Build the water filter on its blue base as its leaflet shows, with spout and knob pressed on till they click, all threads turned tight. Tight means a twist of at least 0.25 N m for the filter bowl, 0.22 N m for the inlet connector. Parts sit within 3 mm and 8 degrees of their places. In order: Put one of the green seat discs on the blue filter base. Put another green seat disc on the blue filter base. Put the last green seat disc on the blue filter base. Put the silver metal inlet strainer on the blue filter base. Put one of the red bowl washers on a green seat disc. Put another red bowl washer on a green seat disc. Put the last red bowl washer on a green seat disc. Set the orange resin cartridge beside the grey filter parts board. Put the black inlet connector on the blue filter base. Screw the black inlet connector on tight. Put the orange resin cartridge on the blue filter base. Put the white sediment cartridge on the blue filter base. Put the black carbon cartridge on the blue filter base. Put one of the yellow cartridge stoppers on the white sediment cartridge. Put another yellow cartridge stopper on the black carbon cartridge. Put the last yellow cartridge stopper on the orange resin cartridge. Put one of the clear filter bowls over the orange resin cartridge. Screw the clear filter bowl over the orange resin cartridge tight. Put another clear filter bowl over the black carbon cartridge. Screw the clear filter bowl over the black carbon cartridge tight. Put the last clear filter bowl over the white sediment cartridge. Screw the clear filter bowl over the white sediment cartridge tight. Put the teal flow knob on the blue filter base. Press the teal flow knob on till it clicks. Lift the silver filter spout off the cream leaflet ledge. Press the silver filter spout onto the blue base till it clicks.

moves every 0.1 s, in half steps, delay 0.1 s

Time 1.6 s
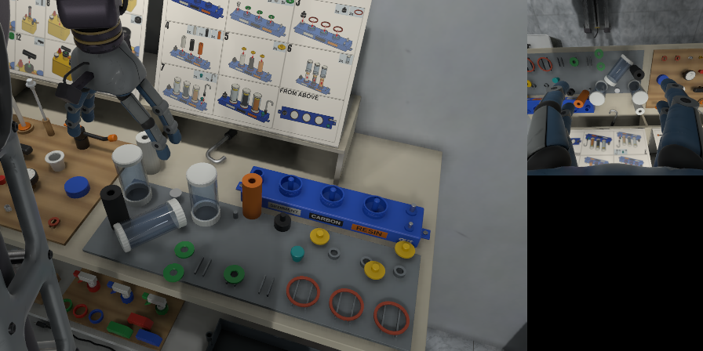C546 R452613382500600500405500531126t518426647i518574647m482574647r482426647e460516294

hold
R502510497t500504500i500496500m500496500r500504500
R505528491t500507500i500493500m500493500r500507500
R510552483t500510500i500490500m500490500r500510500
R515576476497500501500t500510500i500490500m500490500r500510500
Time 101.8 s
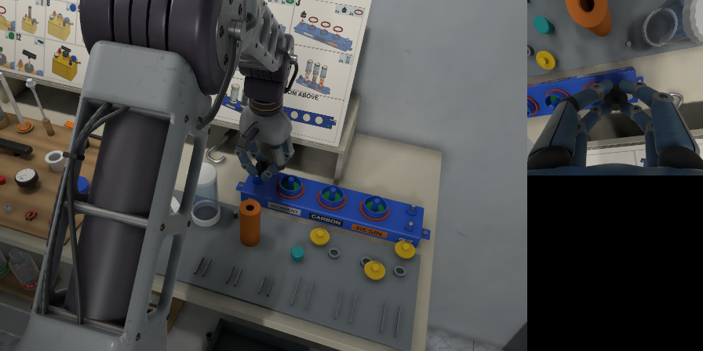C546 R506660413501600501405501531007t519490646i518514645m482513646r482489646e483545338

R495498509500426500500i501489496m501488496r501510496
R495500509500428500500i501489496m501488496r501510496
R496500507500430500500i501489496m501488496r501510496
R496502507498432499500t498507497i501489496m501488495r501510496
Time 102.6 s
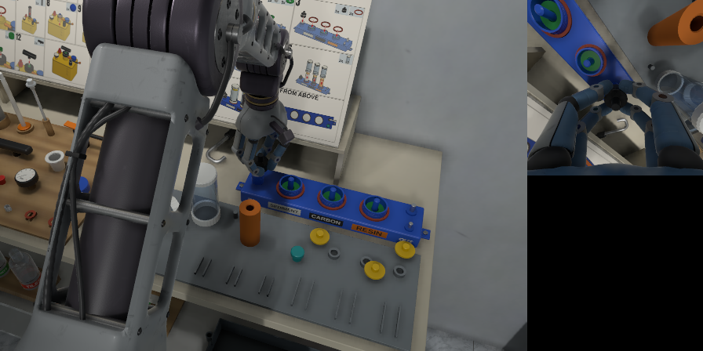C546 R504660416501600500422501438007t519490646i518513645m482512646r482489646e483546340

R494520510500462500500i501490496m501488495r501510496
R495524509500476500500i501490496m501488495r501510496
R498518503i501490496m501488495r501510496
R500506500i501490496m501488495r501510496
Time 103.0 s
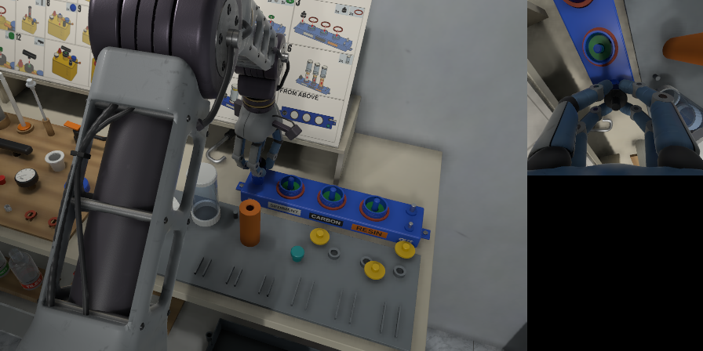C546 R503664419501600500444501417007t519490646i518513645m482512646r482489646e482549343

Ri501490496m501488495r501510496
Ri501490496m502488495r502510496
R500500500i502490496m502488495r502510496
R501502503502500501500i502490496m502488495r502510496
R502506504502500504500i502490496m502488495r502510496
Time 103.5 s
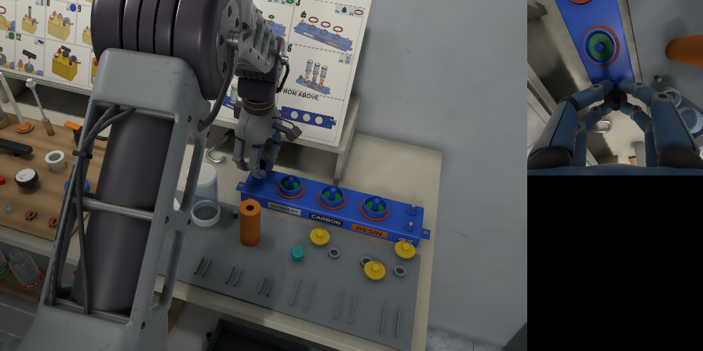C546 R503665419500600501445501417007t519490646i518513645m482512646r482489646e483550343

R502508504i502490496m502488495r502510496
R502508501501500503500i502490496m502488495r502510496
R500508500i502490496m502488495r502510496
R500510500i502490496m502488495r502510496
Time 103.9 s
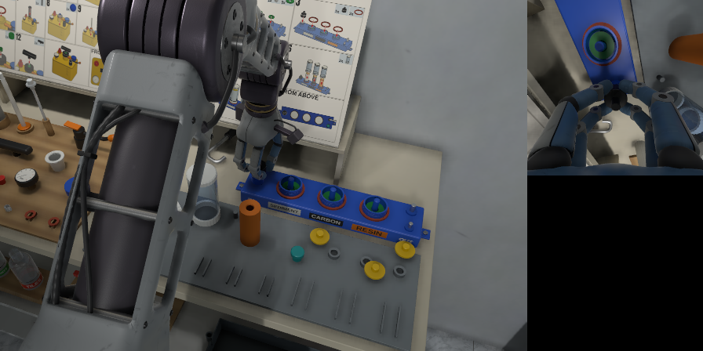C546 R503667419498600501445500417007t519490646i518513645m482512646r482489646e483551343

R500510500i502490496m502488495r502510496
R500506500i502490496m502488495r502510496
Ri502490496m502488495r502510496
Ri502490496m502488495r502510496
Ri502490496m502488495r502510496
R500502500500506500500i502490496m502488495r502510496
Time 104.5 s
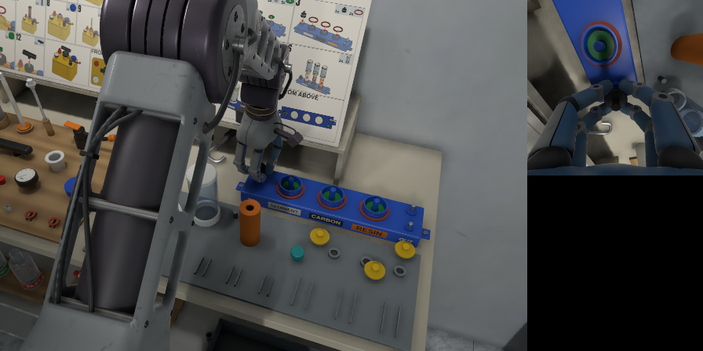C546 R503668419498600501445500417007t519490646i518513645m482513646r482489646e484551344

R500502500500528500500i502490496m502488495r502510496
R500502500500556500500i502490496m502488495r502510496
R502502501499584502500i502490496m502488495r502510496
R502502501497604501500i502490496m502488495r502510496
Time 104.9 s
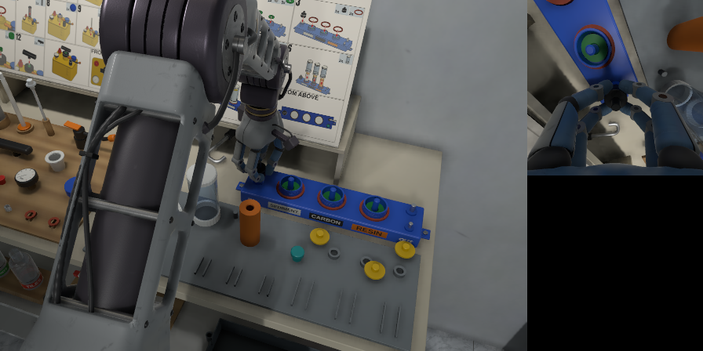C546 R503668419499600502423500437007t519490646i518513645m482513646r482489646e484551344

R500502500497614501500i502490496m502488495r502510496
R500502500499616502500i502490496m502487495r502510496
R500502500499614502500i502490496m502487495r502510496
R501502503499614502500i502490496m502487495r502510496
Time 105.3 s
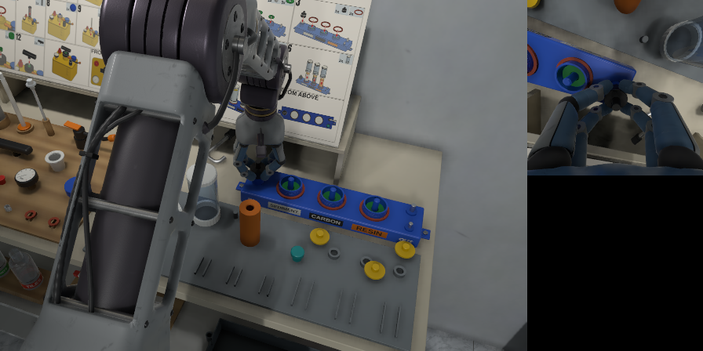C546 R503668419499600502401499517007t519490646i518513645m482513646r482489646e484551344

R501502503499614502500i502490496m502487495r502510496
R501502503499614502500i502490496m502488495r502510496
R501502503498614503500i502490496m502488495r502510496
R501502503498614503500i502490496m502488495r502510496
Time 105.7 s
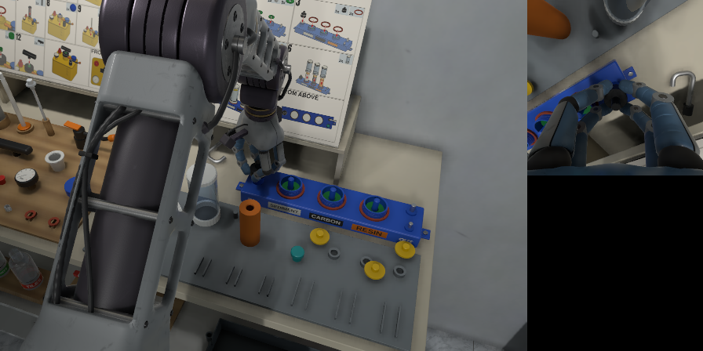C546 R503668419499600502440498580007t519489646i518513645m482512646r482489646e483551344

R501502503497614501500i502490496m502488495r502510496
R501502503497614501500i502490496m502489495r502510496
R501502503499614502500i502491496m502489495r502510496
R502502501499616502500i502491496m502489496r502510496
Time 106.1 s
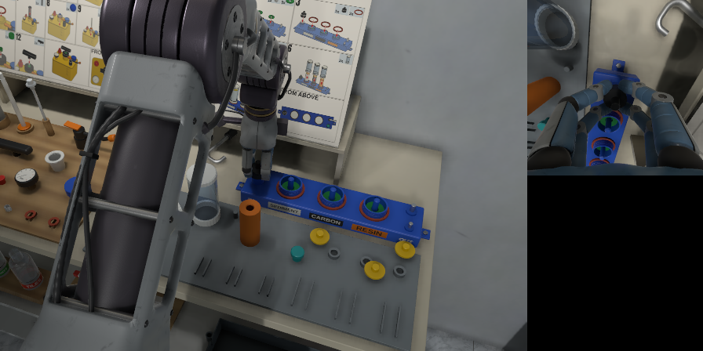C546 R503668419499600501532500595007t519489646i518512645m482512645r482489646e484552344

R502502501499616502500i502491497m502490496r502511496
R502502501499614502500i502491497m502490496r502511496
R502502501499614502500i502491497m502489496r502511496
R501502503499614502500i502491496m502489496r502511496
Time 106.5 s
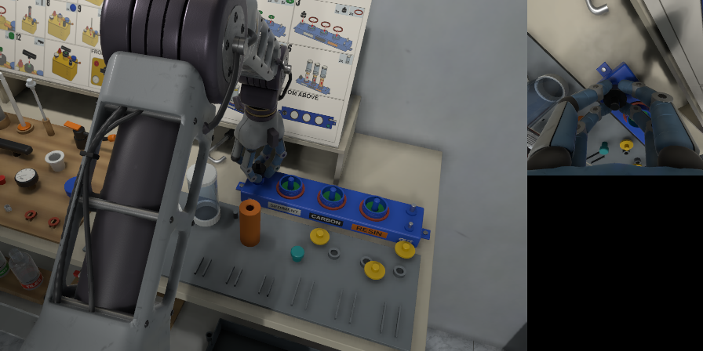C546 R503669419498600501593501537007t519489646i518512645m482512645r482489646e484552344

R501502503497614501500i502491496m502490496r502511495
R502502501497614501500i502491497m502489496r502511496
R502502501500614500500i502492497m502489496r502511496
R502502501500614500500i502492497m502489496r502511496
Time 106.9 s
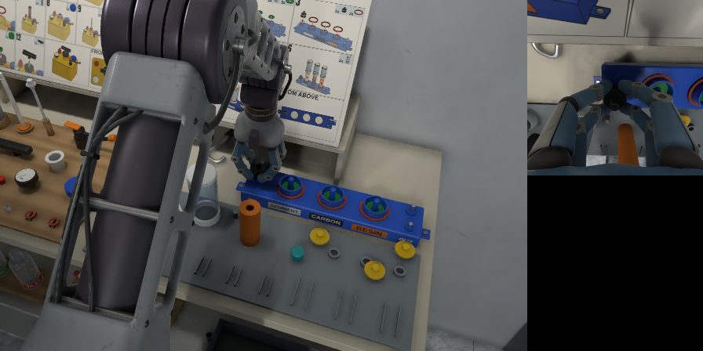C546 R503669419498600501593502463007t519489646i518512645m482512646r482489646e484552344

R502502501497614501500i502491496m502489495r502511495
R502502501497608501500i502491496m502489495r502511495
R502502501499586502500i502491496m502489495r502511495
R502502501500560500500i502491497m502489496r502510496
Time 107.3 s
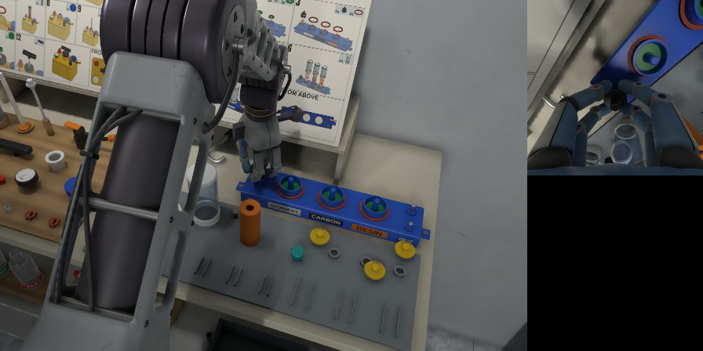C546 R503669419499600501534502406007t519489646i518512645m482512646r482489646e483552344

R502502501500530500500i502491496m502488495r502510496
Ri502491496m502488495r502510496
Ri502491496m502488495r502510496
Ri502491496m502488495r502510496
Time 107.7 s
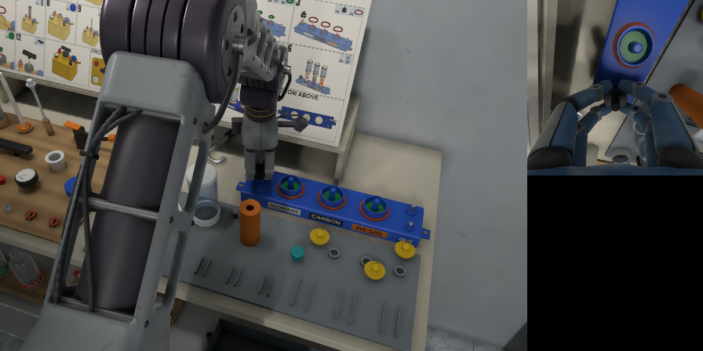C546 R503669419499600502507502400007t519489646i518513645m482512646r482489646e484552344

R500500500500500500500i502491497m502488495r502510496
Ri502491497m502488495r502510496
Ri502491497m502488495r502510496
Ri502491496m502488495r502510496
Rt499506498i502493497m502491497r502508497
R502500501500498500500t500502499i501498499m501497499r501503499
R502502501t500499500i500501500m500501500r500499500
R502502501500496500500
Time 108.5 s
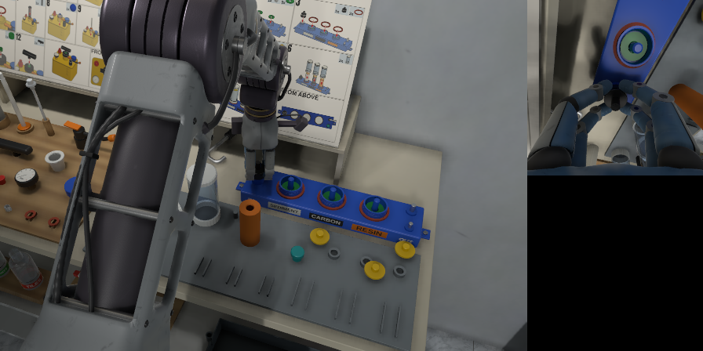C546 R503669419499600502507502400009t519489646i518514645m482513646r482489646e483551344

Rt500499500r500499500
R503502499500498500500t500499500i500501500m500501500r500499500
R503502499500494500500t500496500i500503500m500503500r500497500
R502502501500474500500t499491500i500508500m500508500r500491500
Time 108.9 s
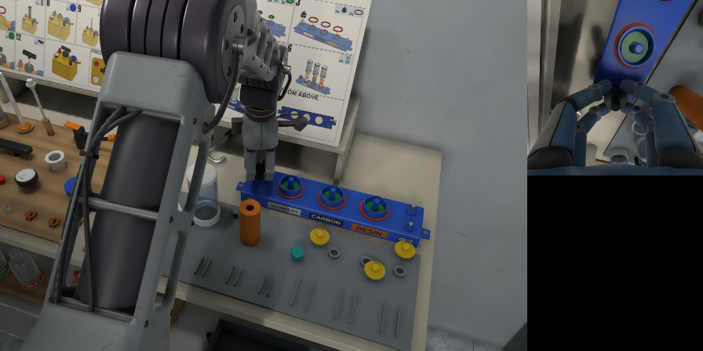C546 R503669419499600502511502401012t519487646i518515645m482514646r482487646e484552344

R502502501500450500500t499489501i500510501m500510501r500490500
R503500499501420498500t499493501m500510501r500491500
R500500500503396499500t500498501i500502501m500504501r500497501
R498500499503388499500t500501500i500498500m500499500
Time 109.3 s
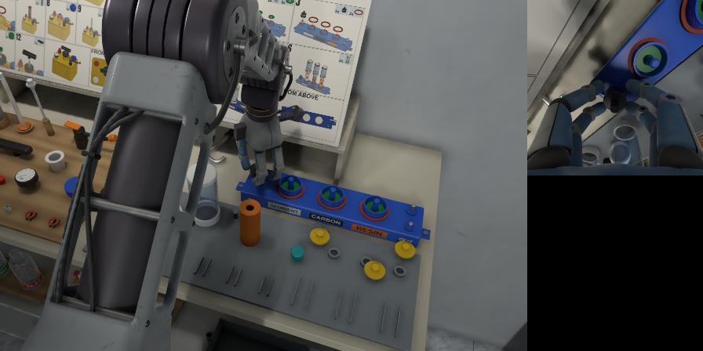C546 R503669419499600501562502422030t518478647i518524646m482524647r482477646e484552344

R500500500501386498500i500497500r500502500
R500500500501386498500
R500500500503386499500r500501500
R500500500503386499500
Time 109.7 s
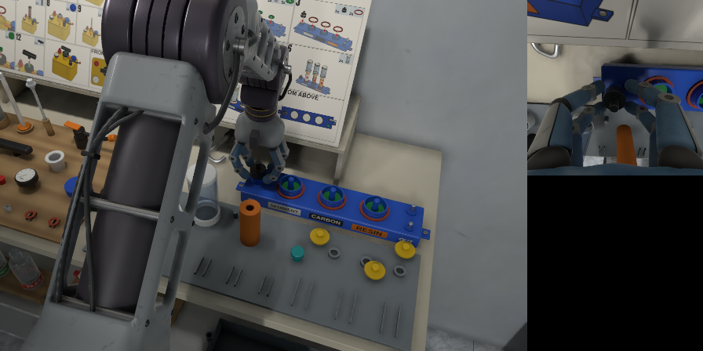C546 R503669419499600501599501486027t518479647i518522646m482522646r482479646e484552344

R500500500503386499500
R500500500501386498500
R500500500501386498500
R500500500503386499500
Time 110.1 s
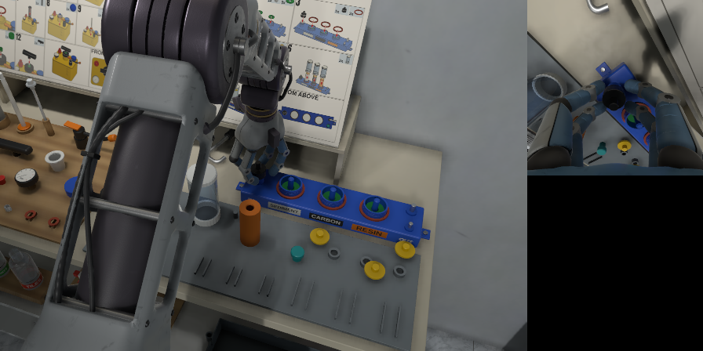C546 R503669419499600501567500574026t518479647i518521646m482522646r482479647e484552344

R500500500503386499500
R500500500501386498500
R500500500501386498500
R500500500503386499500
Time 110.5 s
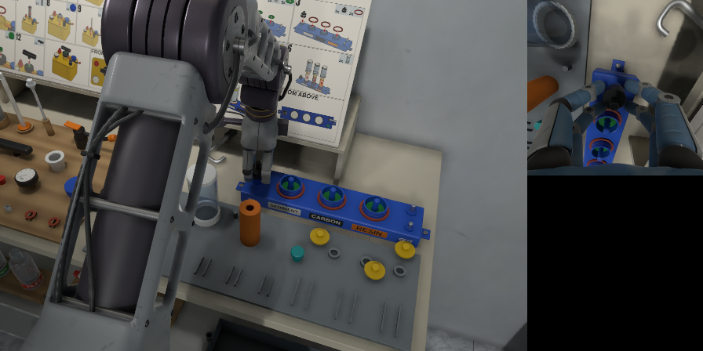C546 R503669419499600501487499599026t518479647i518521646m482522646r482479647e484552344

R500500500503386499500
R500500500501386498500
R500500500501388498500
R500500500503388499500
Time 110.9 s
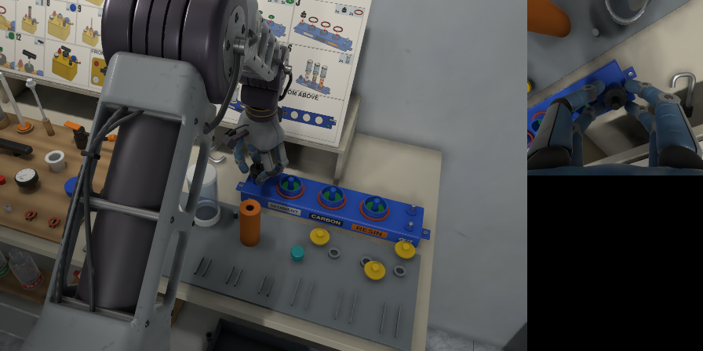C546 R503669419499600501423498563026t518479647i518521646m482522646r482479647e484552344

R500500500503386499500
R500500500501386498500
R500500500502386497500
R500500500503386499500
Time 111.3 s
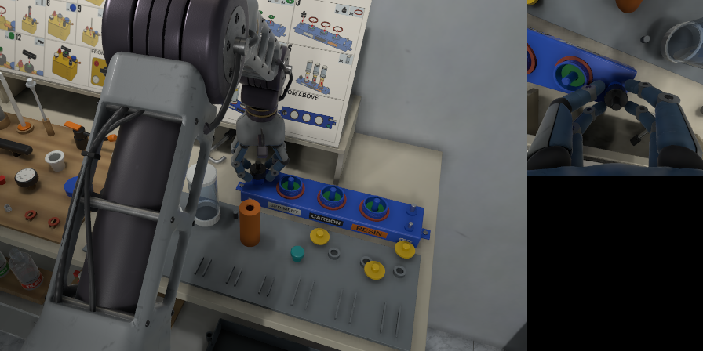C546 R503669419499600501402499483026t518479647i518521646m482522646r482479647e484552344

R500500500503390499500
R500502500501410498500
R498500499501436498500
R500500500500466500500
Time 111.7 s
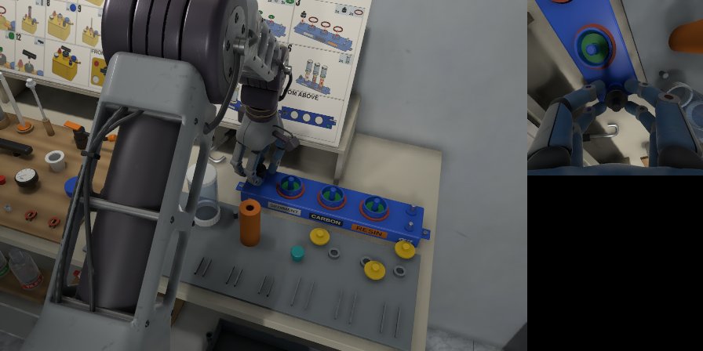C546 R503669419499600501439500421026t518479647i518521646m482522646r482479647e484552344

R500498500500488500500
hold
R500500500
Rt500502500i500499500m500499500r500502500
R500500500500502500500t500505500i500496500m500495500r500505500
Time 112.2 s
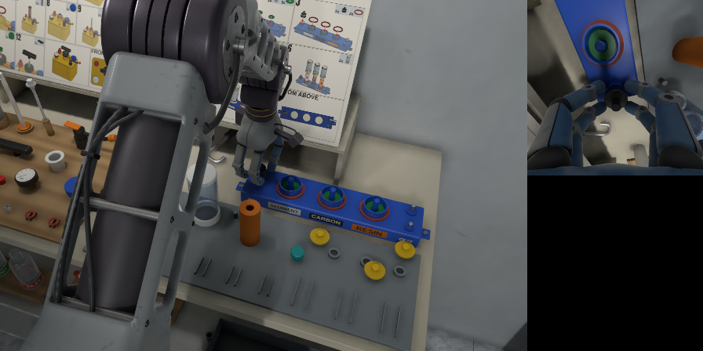C546 R503669419499600501447500415026t518479646i518521646m482522646r482479647e484552344

R500500500r500505500
R500500500500504500500t500505500i500496500m500495500r500505500
R500500500500510500500t500505500i500496500m500495500r500505500
R500500500500528500500t500505500i500496500m500495500r500505500
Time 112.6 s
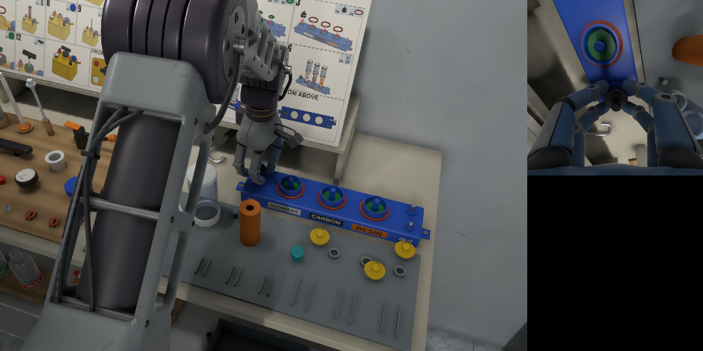C546 R503669419499600501444500417015t518485647i518517646m482516647r482485647e484552344

R500500500500552500500t500505500i500496500m500498500r500506500
R500500500499580502500t500501499i500500501r500501499
R500502500499602502500t500505497i500493497m500491496r500508496
R500502500497612501500t500511495i500485494m500483493r500515493
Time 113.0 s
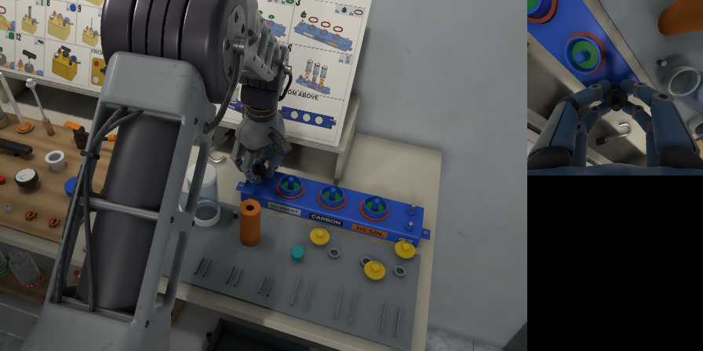C546 R503669419499600502413500451013t518487647i518516647m482516647r482487647e484552344

R500500500497614501500t500514494i500480491m500478490r500519491
R499500502499614502500i500482492m500480491
R499500502499614502500r500517492
R501498503499614502500m500482492
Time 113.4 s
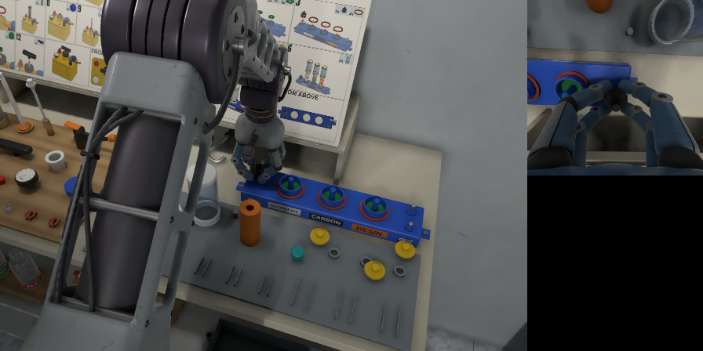C546 R503669419499600501410498544008t519488646i518513646m482513646r482489646e484552344

R501498503499614502500
R501498503499614502500
R501498503499614502500
R501498503499614502500
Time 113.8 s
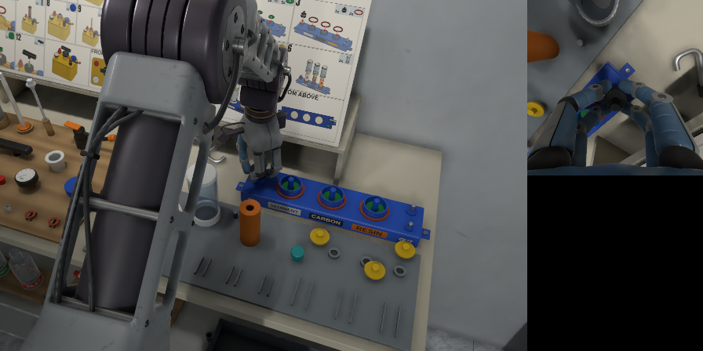C546 R503669419499600501465498594008t519488646i518513646m482513646r482489646e484552344

R501498503499614502500
R501498503499616502500
R501498503499616502500
R501498503499614502500
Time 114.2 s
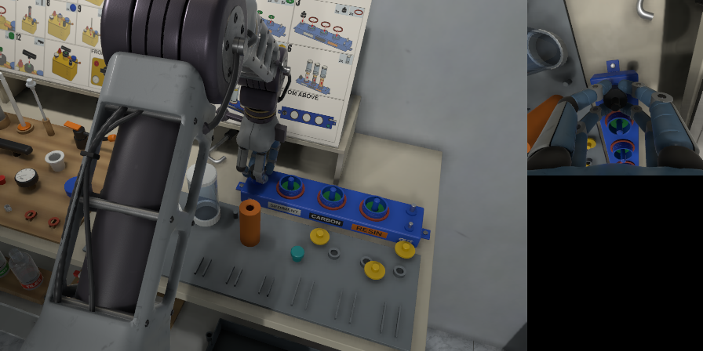C546 R503669419499600501558500581008t519488646i518512646m482513646r482489646e484552345

R502498504499614502500
R502498504499614502500
R502498501499614502500
R502498501499614502500
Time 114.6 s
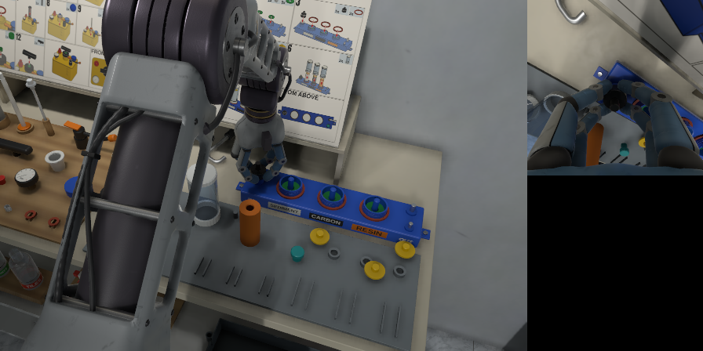C546 R503670419498600501600502509007t519489646i518512645m482513646r482489646e484552345

R502498501500614500500
R502498501500614500500
R502498501499614502500
R502498501499614502500
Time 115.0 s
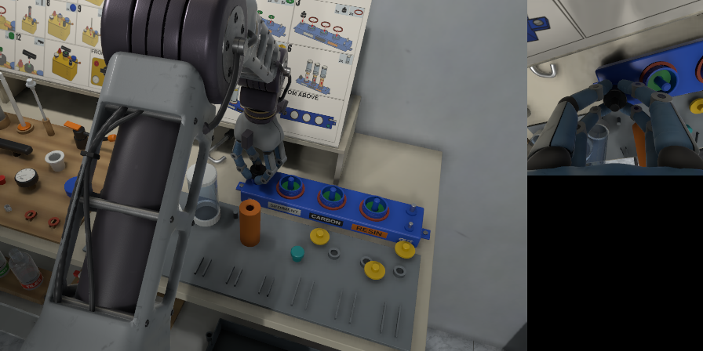C546 R503670419499600502578502438006t519489646i518512645m482513646r482489646e484552344

R502498501497612501500
R502498501497592501500
R502498501500564500500
R502498501500534500500
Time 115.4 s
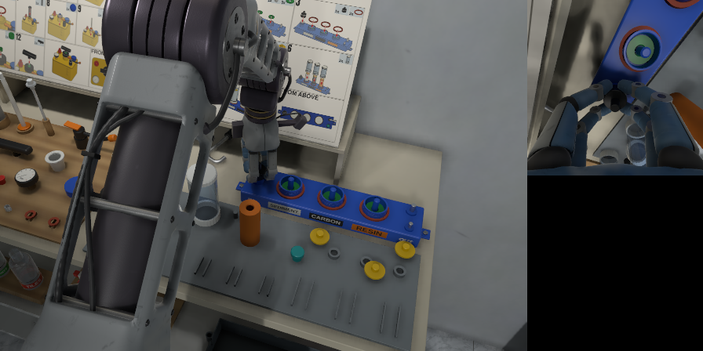C546 R503670419499600501516501401006t519489646i518512645m482513646r482489646e484552345

R502498501500512500500
hold
hold
R502498501500498500500t499510496i500487494m500484493r500516493
R502498501500496500500t499502498i500495497m500494497r500506497
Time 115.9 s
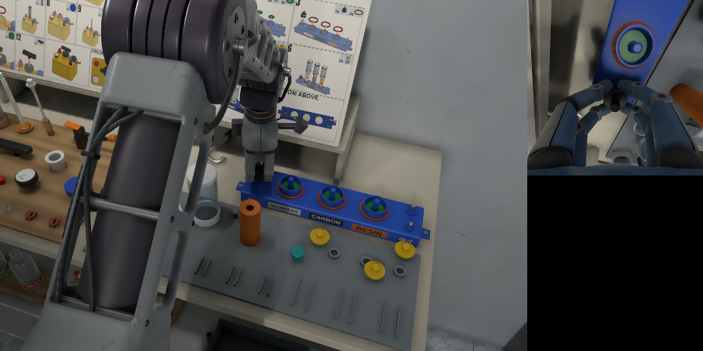C546 R503670419499600501506501400006t519489646i518512645m482513646r482489646e484552345

Rt499493500i500506500m500504500r500494500
R502498501500496500500t499490501i500509501m500508501r500490501
Rt500490501i500509502m500508501r500490501
R500500500500492500500t500494501m500507501r500492501
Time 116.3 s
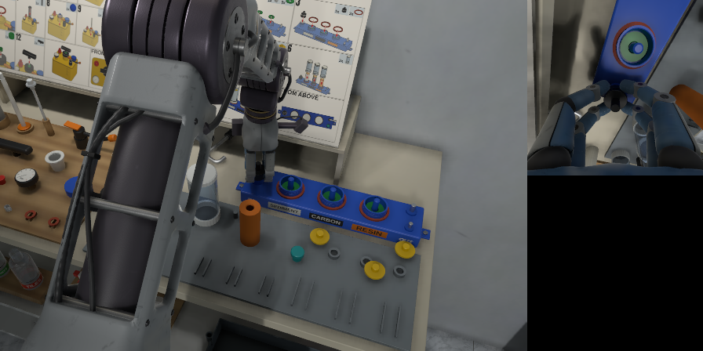C546 R503670420499600501508501400020t518482646i518518646m482518646r482483646e484552345

R500500500500472500500t500498500i500502500m500503500r500497500
R500500500500450500500t500501500m500501500
R501500498503422499500t500501500m500499500r500501500
R500502500503398499500
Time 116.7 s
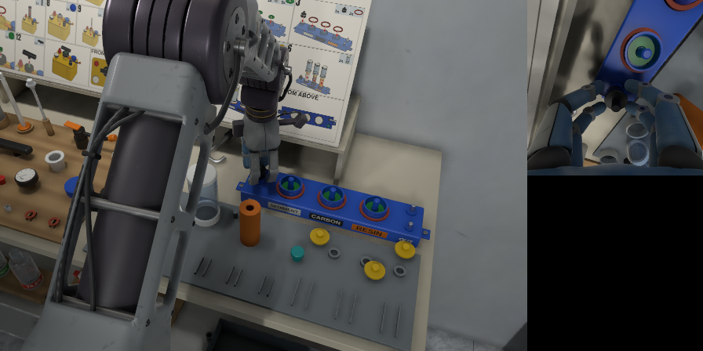C546 R503669420499600501535502406027t518478647i518521646m482522647r482478647e484552345

R500500500501388498500
R500500500501386498500
R498500499503386499500
R500500500503386499500
